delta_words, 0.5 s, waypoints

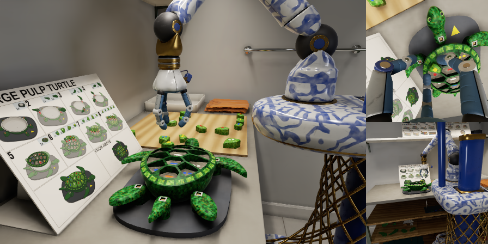R -37 206 672, 0 100 0, 43 0 -90, 43, tips 0 -30 147, 26 15 147, -25 14 146. Base. Camera 1149, 0 29 96, 100 1 0

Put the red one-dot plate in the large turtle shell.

R right 17 down 21 away 164 tipnear 2 cw 34 tipleft 1 open 8t500496500i504502500m497502500 B500500500
